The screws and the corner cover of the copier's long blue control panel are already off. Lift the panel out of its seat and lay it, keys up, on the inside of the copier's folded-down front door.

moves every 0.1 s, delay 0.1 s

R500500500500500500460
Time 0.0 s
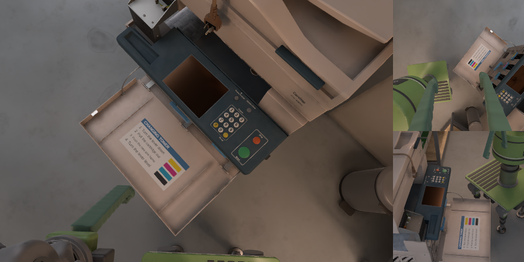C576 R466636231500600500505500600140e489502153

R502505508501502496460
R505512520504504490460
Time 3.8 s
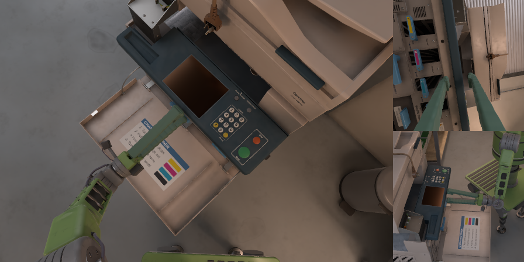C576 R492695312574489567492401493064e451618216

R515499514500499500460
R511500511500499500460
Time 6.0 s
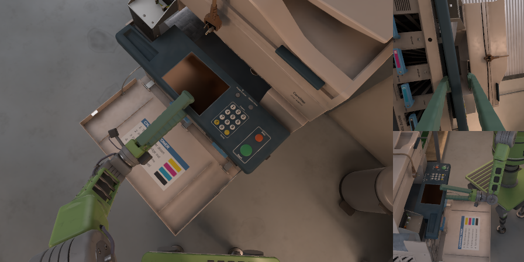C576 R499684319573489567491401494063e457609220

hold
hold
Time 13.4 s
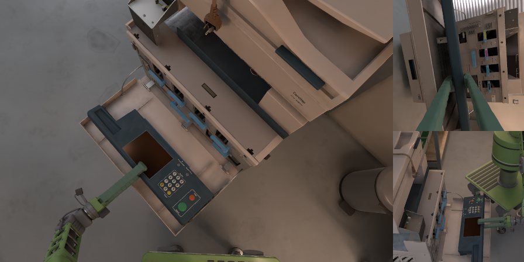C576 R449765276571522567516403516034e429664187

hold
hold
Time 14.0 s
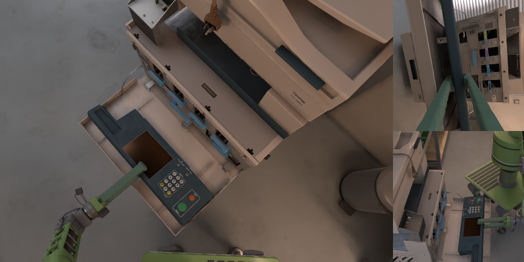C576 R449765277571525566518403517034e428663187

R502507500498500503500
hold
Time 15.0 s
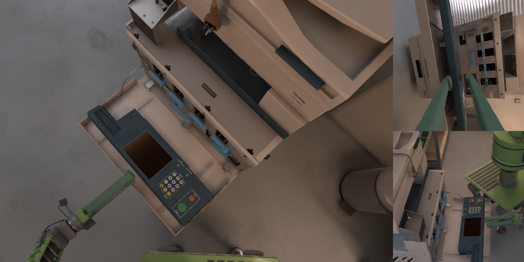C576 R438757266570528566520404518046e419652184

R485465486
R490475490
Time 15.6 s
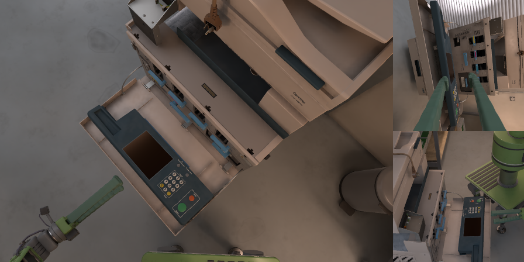C576 R432744261570528566521404519069e412636181

R500500500
hold
hold
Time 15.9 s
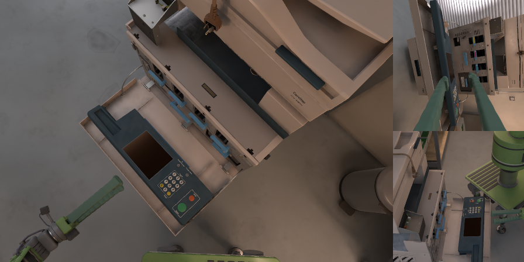C576 R432744261570528566520404518069e412636181

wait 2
R499501500
hold
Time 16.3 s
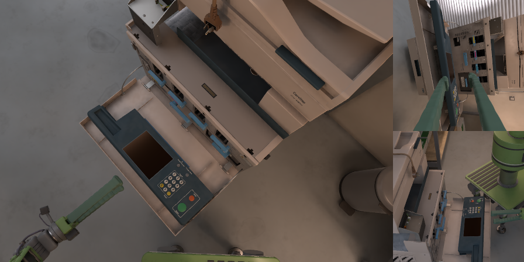C576 R432744261570527566520404518069e412636181

hold
hold
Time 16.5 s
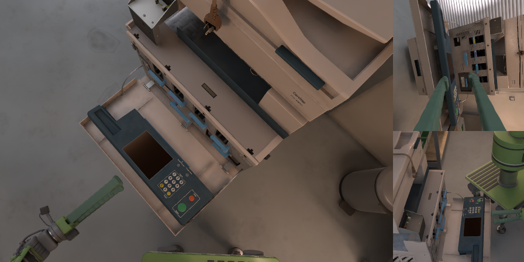C576 R432744261570527566520404518069e412637181

hold
hold
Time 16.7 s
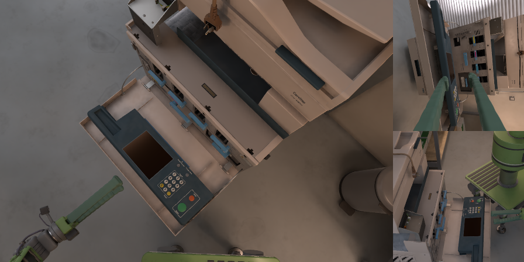C576 R432744261570527566520404518069e412637181

hold
hold
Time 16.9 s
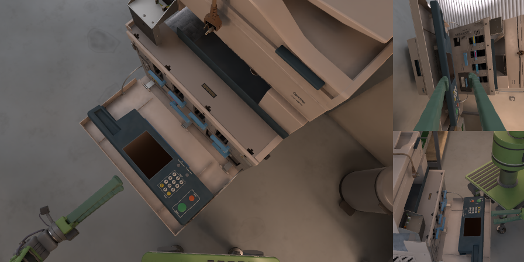C576 R432744261570527566520404518069e412637181

hold
hold
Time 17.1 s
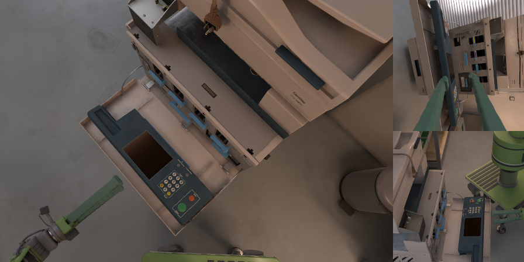C576 R432744261570527566520404518069e412637181

done
